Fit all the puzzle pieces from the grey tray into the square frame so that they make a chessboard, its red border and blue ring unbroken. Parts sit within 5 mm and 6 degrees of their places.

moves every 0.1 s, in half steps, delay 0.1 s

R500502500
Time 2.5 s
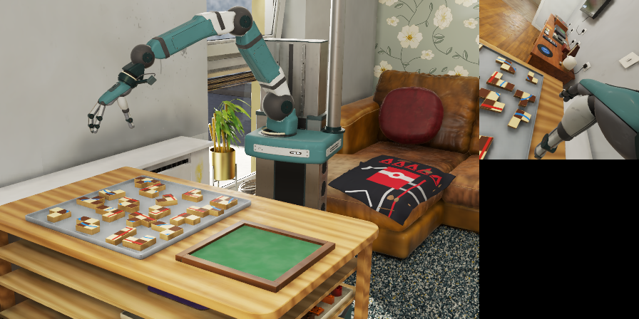C516 R403602695500600500414500449096t515488623i521606624m504606625e500527757

R500498500
R500488500e501484502
R500472500e501468502
R500458500e501456502
R500450500e504454502
R500448500e504454502
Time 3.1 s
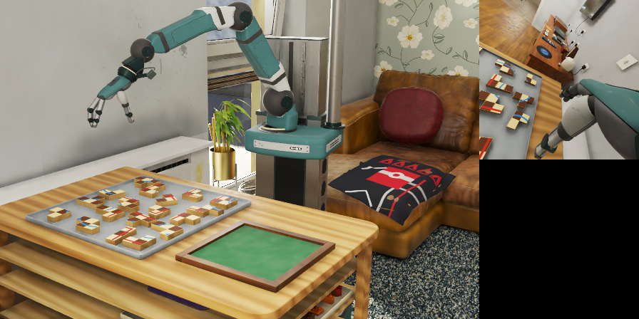C516 R403596695500600500414500449096t515488623i521606624m504606625e500522757

R500454500e503454500
R500458500e501454502
R500460500e501454502
R503458500e503454500
R503458500e503454500
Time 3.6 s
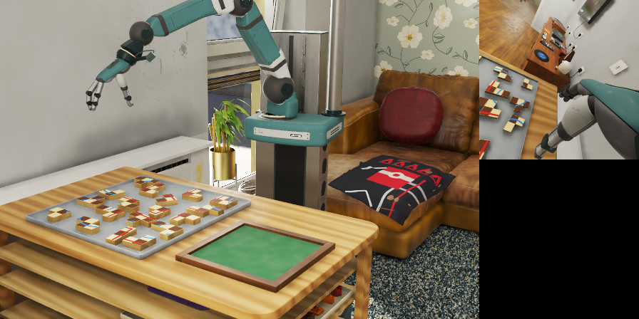C516 R403583695500600500414500449096t515488623i521606624m504606625e500510757

R500460500e501456502
R500462500e500456500
R500464500e500456500
R500470500e499456498
R500486500
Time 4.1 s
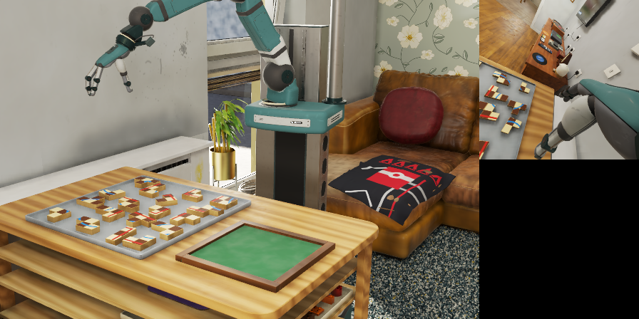C516 R404572695500600500414500449096t515488623i521606624m504606625e500499757

hold
hold
hold
hold
R530494498492514489500
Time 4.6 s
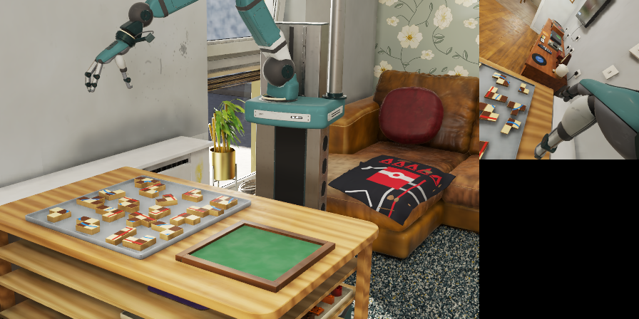C516 R404571695500600500414500449096t515488623i521606624m504606625e500496757

R564486494484530474500
R596478491479546463500
R612476489480556458500
R621478488482560454500
R626476487485560454500
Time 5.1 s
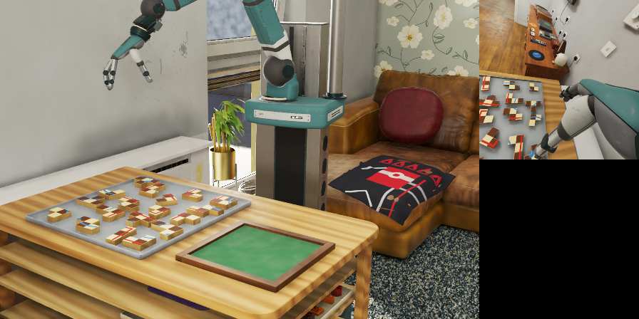C516 R421566693520597484404516475096t515488623i521606624m504606625e509491760

R627476486490560458500
R630476486493560459500
R632476485498560462500
R632476482502558464500
R629476482506554467500
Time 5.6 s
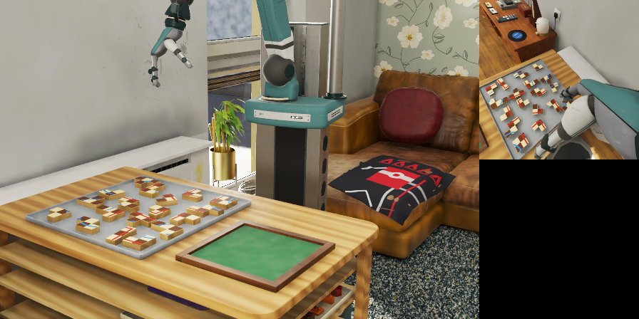C516 R454560689537583458416549522096t515488623i521606624m504606625e524486767

R623476484509548471500
R600480485509538479500
R571488489510526486500
R539496492507512493500
hold
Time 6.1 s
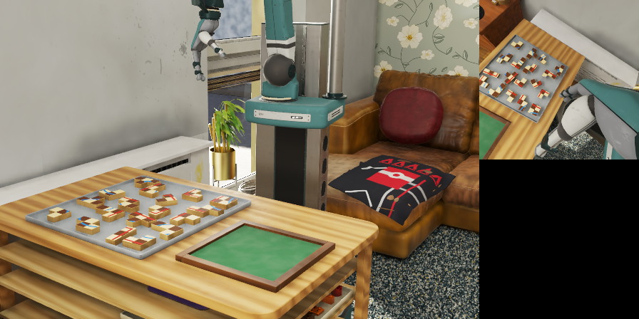C516 R481554686536578449442562554096t515488623i521606624m504606625e531485772

R503500498500500500500
hold
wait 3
R500504500
hold
hold
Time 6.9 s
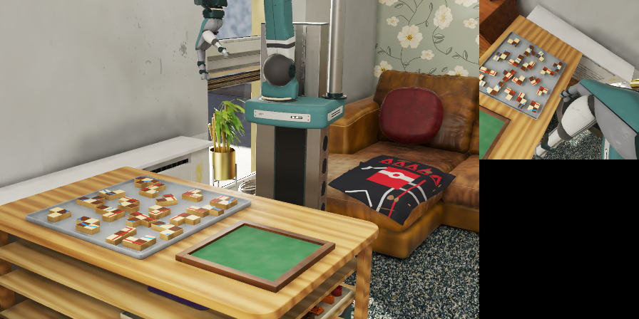C516 R482553685536578449444562555096t515488623i521606624m504606625e531485772

hold
Rm500499500
Ri498500500m500485500
Ri496500500m500453485
Ri495500500m501445465
Rm502460454
Ri498500500m502483465
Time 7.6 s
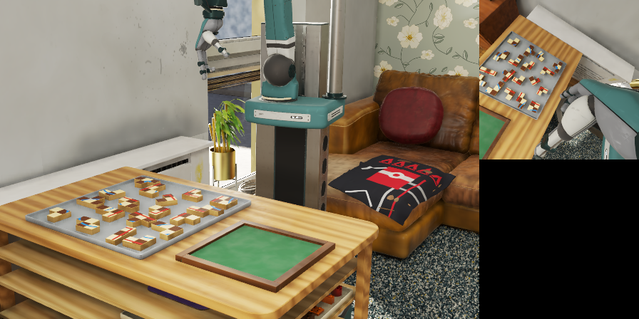C516 R482554685536578449444562555080t515488623i517606624m504560610e531485772

hold
hold
hold
B500500502
B500500508
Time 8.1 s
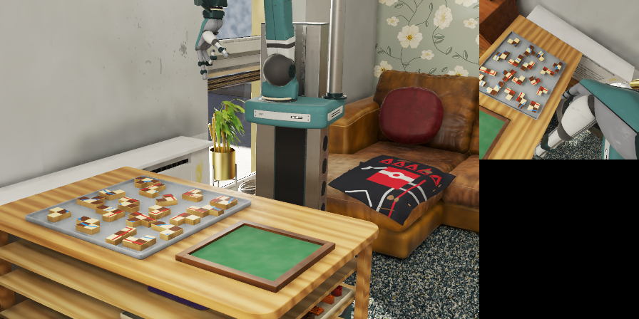C516 R482554685536578449444562555071t515488623i516606624m506543575e531485772

B500500518
R502502499 B500500529
B500500539
R502502499 B500500547
B500500555
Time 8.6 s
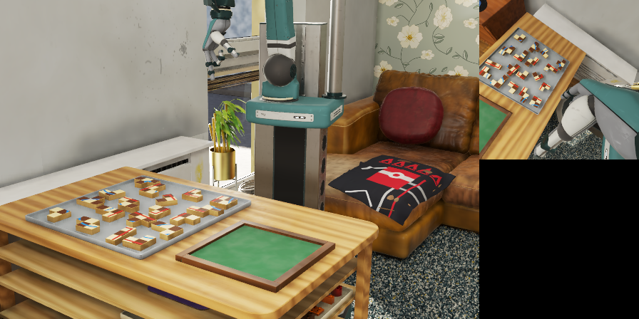C516 R491554681540578452440562551071t515488623i516606624m506543575e533485771

R502504499 B500500562
B500501569
B500501574
B500501579
B500501582
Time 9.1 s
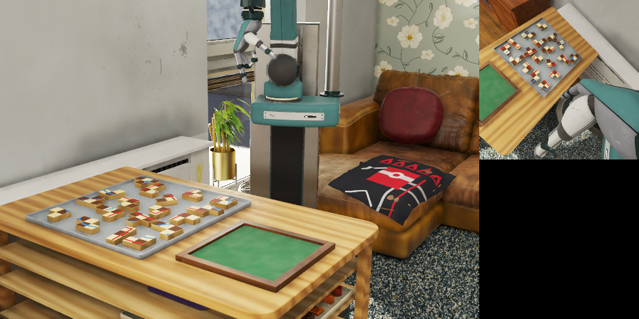C516 R517554672550578462430562536071t515488623i516606624m506543575e537485769

B500501585
B499501586
B499501586
R501500502 B500501585
B500501583
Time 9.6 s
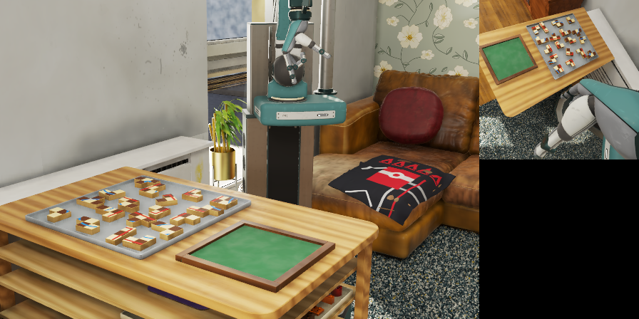C516 R554554670559578478423562514071t515488623i516606624m506543575e544485769

B500501579
B499501574
B499501569
B499501562
B500501555
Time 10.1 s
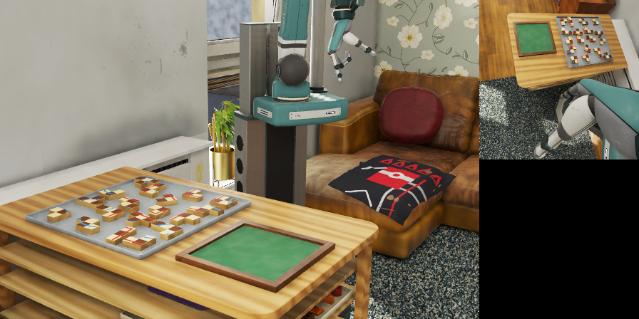C516 R586554678562578495422562492071t515488623i516606624m506543575e550485771

B500501546
R499504498 B500501537
B499501527
B499501517
R499502498 B500501508
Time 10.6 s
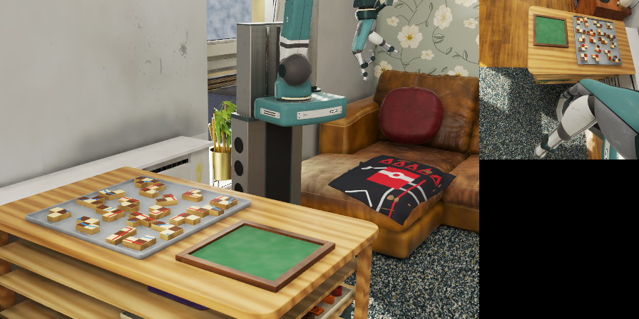C516 R604554686562578505424562480071t515488623i516606624m506543575e553485772

B509501502
B522501499
B535501495
B537500490
B529500489
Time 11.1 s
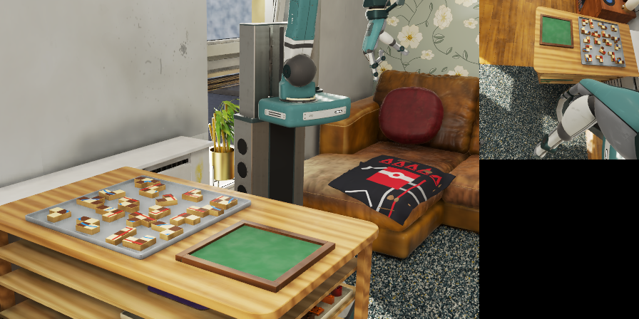C516 R611554682562578507425562477071t515488623i516606624m506543575e558485767

B513500489
B502500487
B499500486
B501500481
B503500471
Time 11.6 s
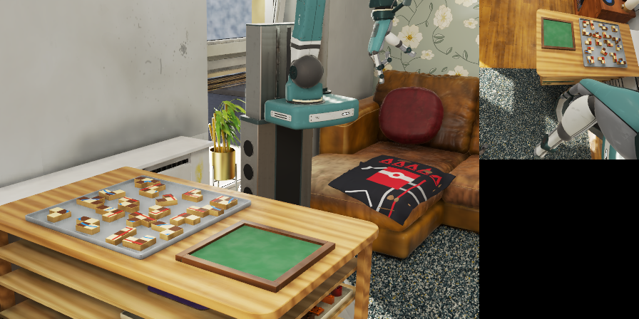C516 R611553674562578505424562480071t515488623i516606624m506543575e562485760

B504500461
R497502500 B505500452
B506500445
R499502498 B507500438
B507500431
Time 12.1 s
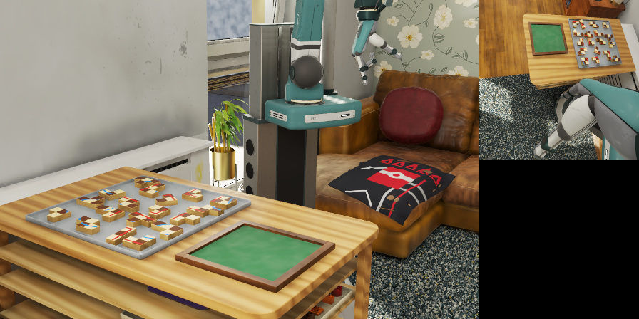C516 R597554664562578496422562491071t515488623i516606624m506543575e560485757

B507500425
B508500420
B509500417
B509500413
B509500410
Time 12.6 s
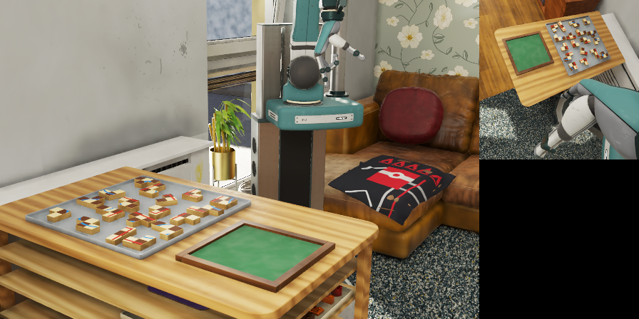C516 R567554653559578480422562511071t515488623i516606624m506543575e556485752

R498502501 B509500409
B510500409
B510500410
B510500410
B509500412
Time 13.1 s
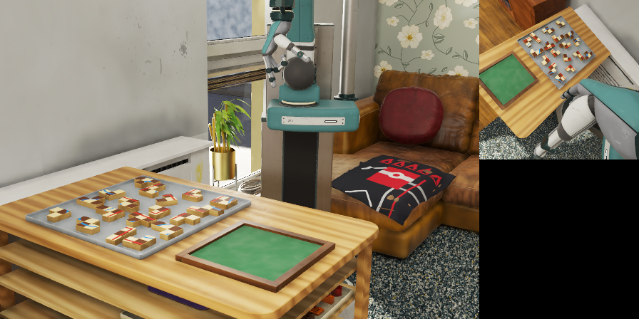C516 R530554650550578463429562535071t515488623i516606624m506543575e549485748

B508500416
B508500421
B508500427
B508500433
B507500439
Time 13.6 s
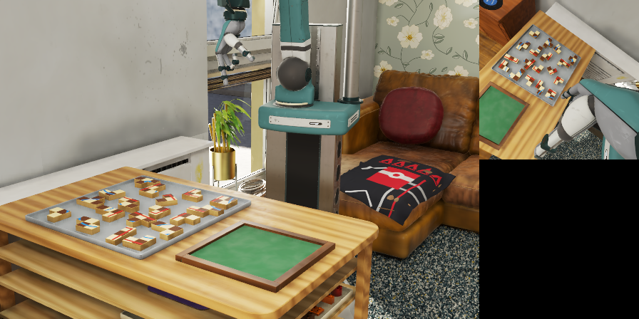C516 R496554657538578450442562553071t515488623i516606624m506543575e542485746

B506500446
B505500454
R502502499 B504500463
B503500472
B502500481
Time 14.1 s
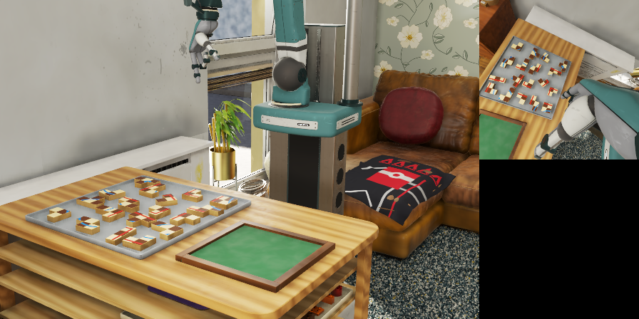C516 R476554667528578444452562563071t515488623i516606624m506543575e537485746

B502500491
R502502499
hold
hold
hold
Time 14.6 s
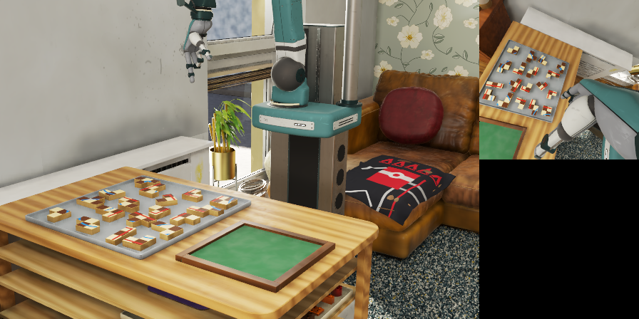C516 R473554669526578443455562564071t515488623i516606624m506543575e536485745

R487528492497480507500t500506502i500494502 B500500500
R471554484495460513500t500511501i500489501
R458580476494440519500t500511501i500488501
R453592472496430525500t500511500i500489500
R452598470496424530500t500510500i500488500
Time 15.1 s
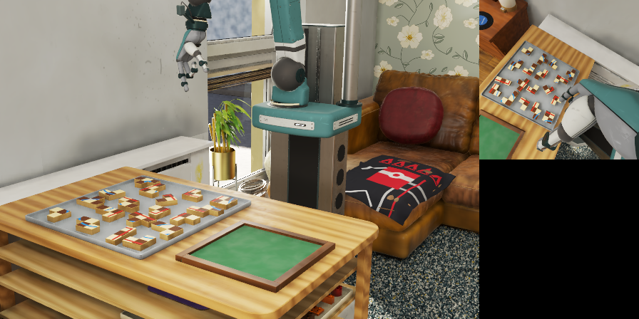C516 R468563666534579449436559549056t515498625i516594626m506543575e533485742

R452598470499422533500t500511500i500488500
R452598470500424534500t500511500i500489500
R454596469502424538500t500510500i500489500
R456594470505426538500t500510500i500495500
R459594470508426539500t500504500
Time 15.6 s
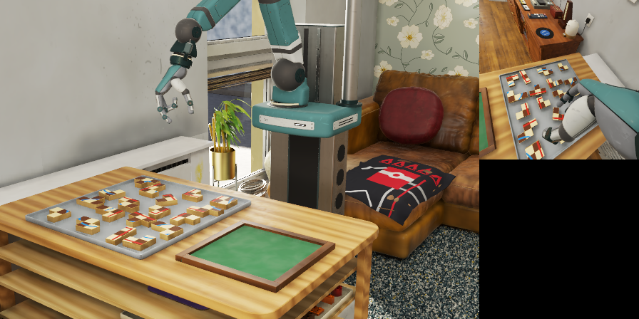C516 R457587659537589474407537493031t515514625i516577626m506543575e520490731

R459594470510428542500t500508499i500489498m500500498
R461594469511428544500t500503500i500497500m500501500
R465590471511432544500t501510498i501490498m500500499
R469584473513438542500t499500500i500503501m500500501
R475568479510452535500t499498500
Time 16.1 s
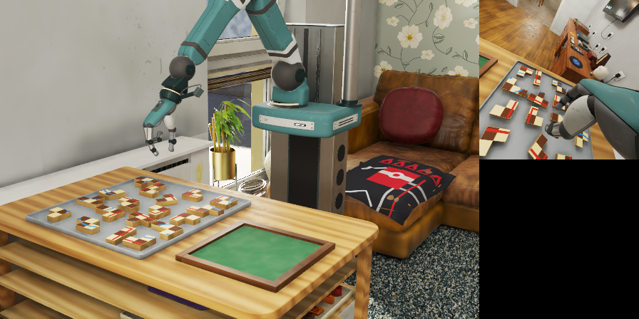C516 R446611652511599500421509439017t516523624i516568625m506544574e508499718

R482548486509466526500
R491526494505482514500
hold
hold
hold
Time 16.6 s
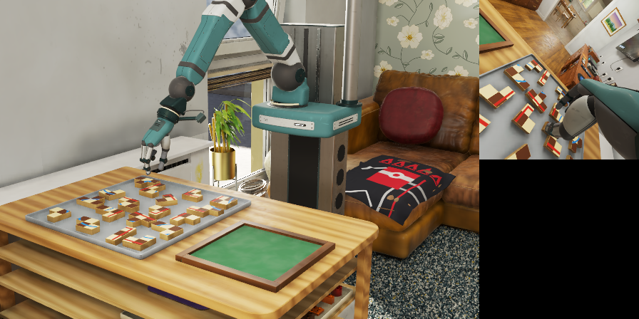C516 R441621649491599507440500420020t515522624i516571626m506543574e502505713

R500506500
R500520500e504514502
R500538500e504532502
R500550500e504544502
R500548500e504542502
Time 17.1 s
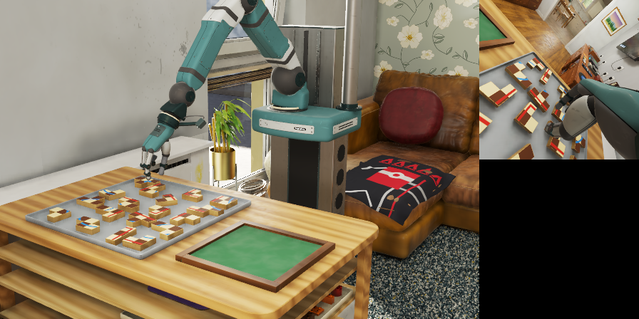C516 R441626649492599507439500420020t515522624i516571626m506543574e502508712

R500542500e506538505
R500526500e506522505
hold
hold
R500502500
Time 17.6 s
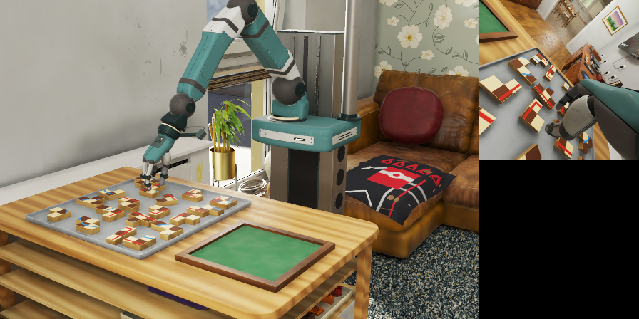C516 R441633649491599507439500420020t515522624i516571626m506543574e502516713

hold
hold
R500520500
R503546500498500501500
R503560500
R501556502
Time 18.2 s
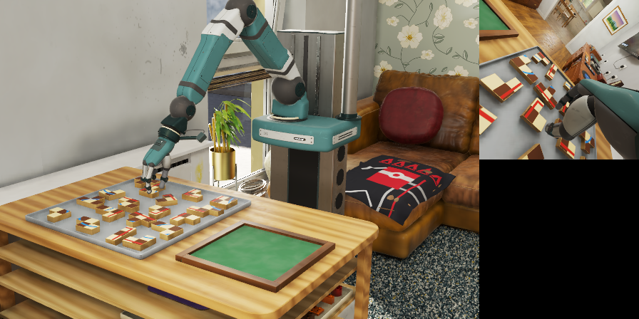C516 R441637649491599507439500420021t515522624i516571626m506543574e501518711

R500536500
R500518500
hold
hold
hold
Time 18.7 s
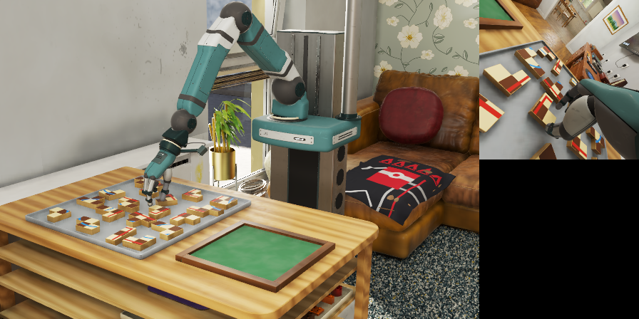C516 R441644649491599506439499420021t515522624i516571626m506543574e498522708

hold
R500512500
R500520500
R500530500
R500532500
R500522500
R500510500
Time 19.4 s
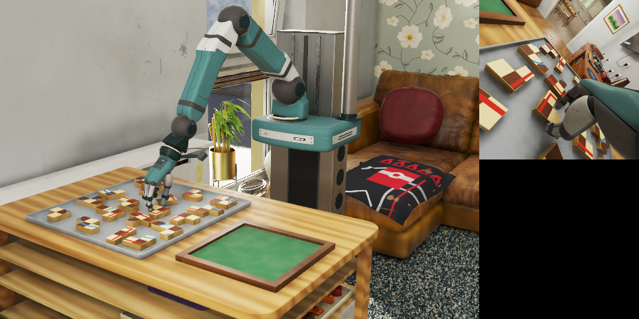C516 R441649649491599506439500420021t515522624i516571626m506543574e496525706

hold
hold
Rt500505500i499494499
hold
Ri500495500
Rt500499500i501500500
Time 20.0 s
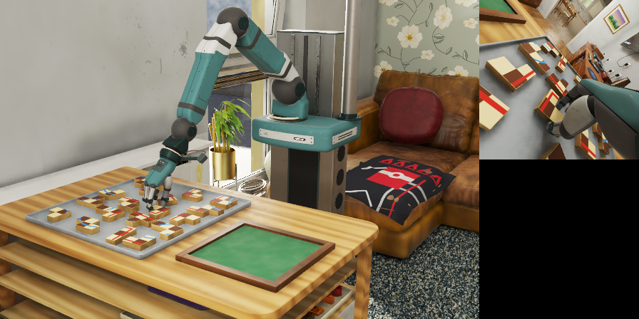C516 R441650649491599506439499420016t515525624i515567625m506543574e495526706

Rt501503499i501496499m500500499
Rt501506499i501494499m500500497
R498502501498506497500i500495499
R500502503492520489500t500506499i500495499m500500497
R498502504484534482500t500506499i500494499m500500497
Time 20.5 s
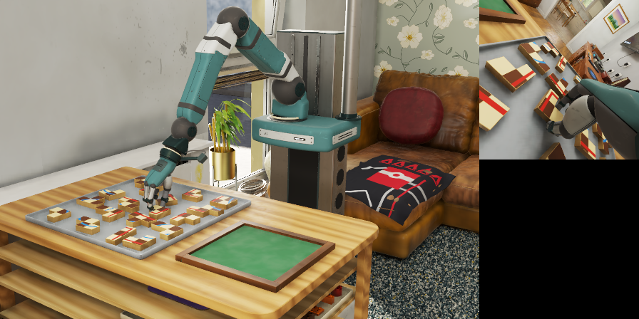C516 R441650649492599506438499421014t515526624i516566625m507543572e495526706

R499504506478542479500m500500497
R499504506475544479500m500500497
R502504506473544480500
R502504506470544482500m500500497
R503506508468544486500
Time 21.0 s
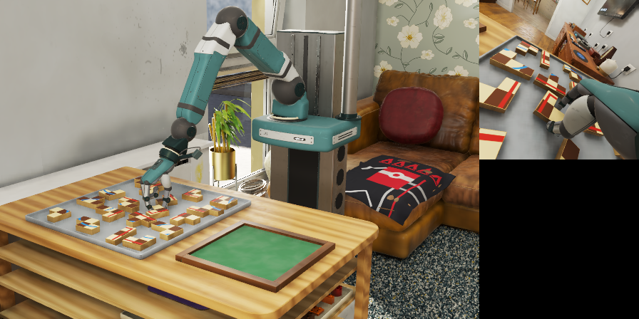C516 R442650650508599487415500448014t515526624i515566625m507544568e494526707

R503506508469540488500
R503506508470534489500t501506499m500501498
R502496506481522494500
R501476502497504500500
R505456489507490503500
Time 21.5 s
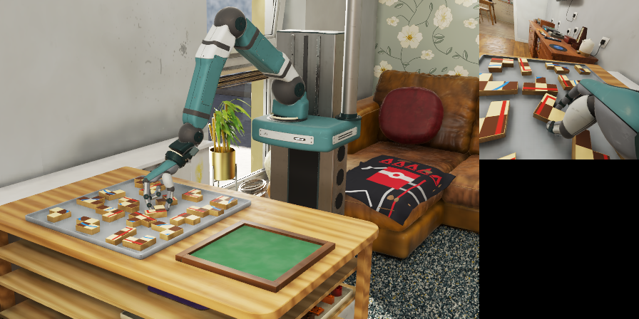C516 R443650650510591460403500477014t515526624i515566626m507544564e494526708

R517450476510484503500
R536456450508480501500
R559466421506476501500
R576478400501474502500
R585486391500474500500
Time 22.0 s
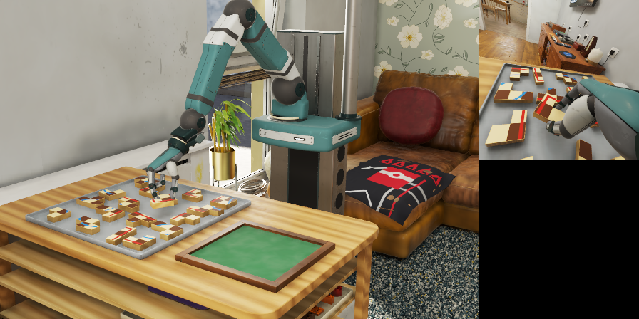C516 R449639641513593467407500463014t515526624i515566626m507545564e502519708

R585492388500474500500
R585494388500474500500
R586496390499476498500
R586498390499478498500
R586500390497478500500
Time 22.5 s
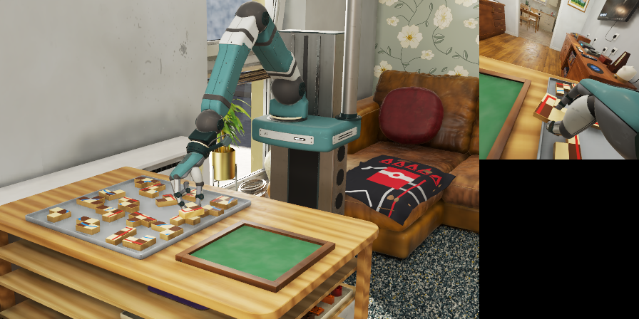C516 R470636614520594471418500443014t515526624i515566626m507545564e510523698

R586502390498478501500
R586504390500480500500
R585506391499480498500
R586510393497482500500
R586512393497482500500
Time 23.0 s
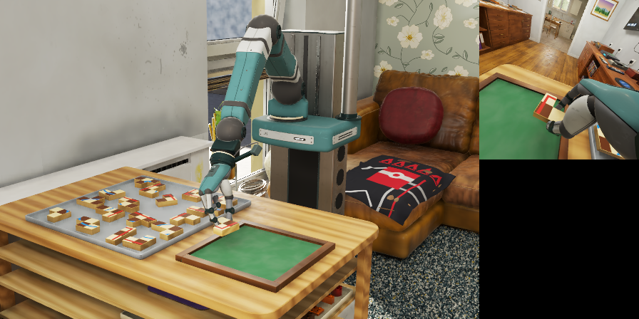C516 R492636586525594476430501429014t515526624i515566626m507545564e518532685

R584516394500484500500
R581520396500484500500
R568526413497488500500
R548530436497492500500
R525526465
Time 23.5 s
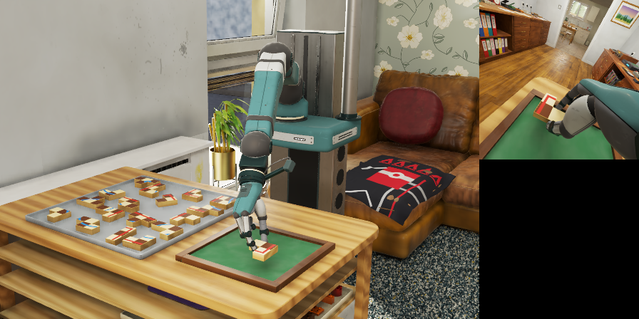C516 R512641560529594480441501419014t515526624i515566626m507545564e526552673

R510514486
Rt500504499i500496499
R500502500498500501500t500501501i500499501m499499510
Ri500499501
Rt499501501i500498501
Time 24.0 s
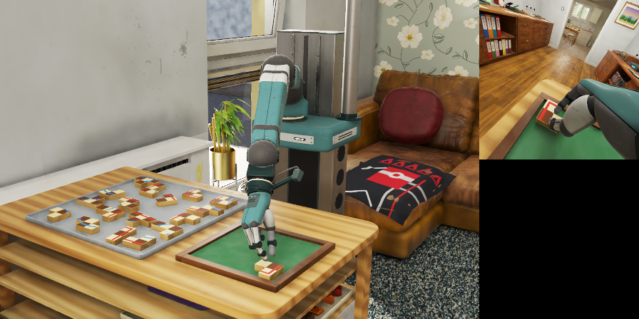C516 R516644556529593479442500418004t516532623i516560625m507544566e528558670

R500502500500500500500t500503500i501496500
R500500500t500497500i500501500
R500486500t500488500i499514500
R498466501
R490446500500502500500
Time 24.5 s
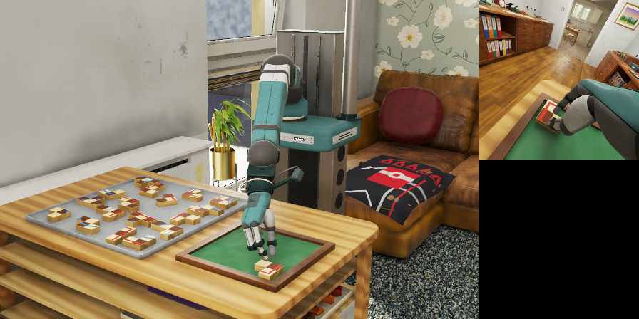C516 R516643556529593479442500418008t515529624i516562625m506544574e528557670

R477436499
R466448497500504500500
R462468498500506500500
R473488497
R487498499
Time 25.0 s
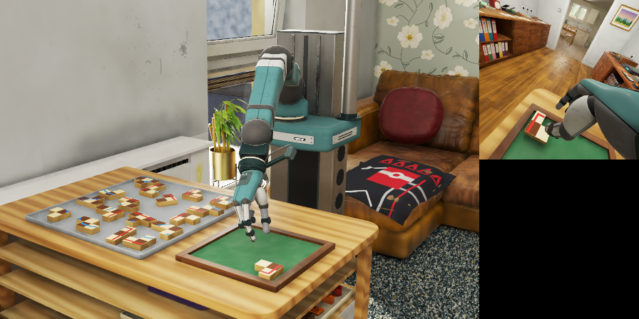C516 R510630555529593478440500420021t515521624i515572626m506544574e526552673

hold
hold
Rt500503500i500496500
Rt500505500i500494500
Ri500494500
Rt500504500i500494500
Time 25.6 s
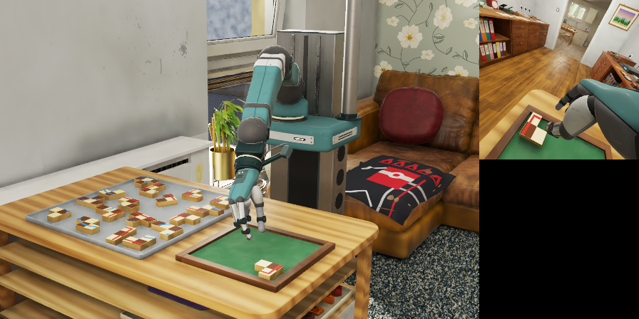C516 R508629555528593478439500420018t515524624i515569626m506543574e525552673

Rt500503501i500494500
Rt500503500i500494499
Rt500504500i501493500
Rt500505500
Rt500505500i500496500
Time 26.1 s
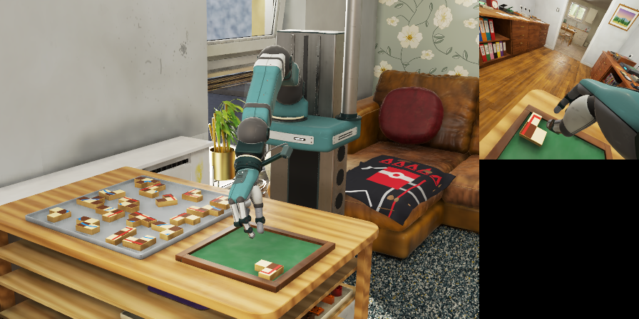C516 R508629555528593478440500420008t515529624i516560625m506543574e525552673

Rt500505500
Rt500505500
Rt500502499i501498499
Rt500507498i501492498m500500499
R500500500t500502500i500498500m500500501
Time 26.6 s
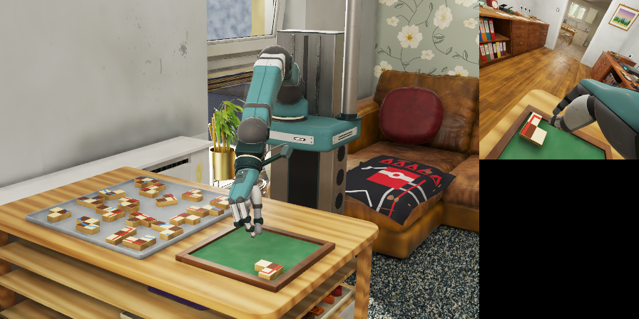C516 R508629555528593478440500420000t516536624i516555625m506543574e525552673

Rt500507498i500495498m500500499
Rt500499501i500504501m500500501
hold
hold
hold
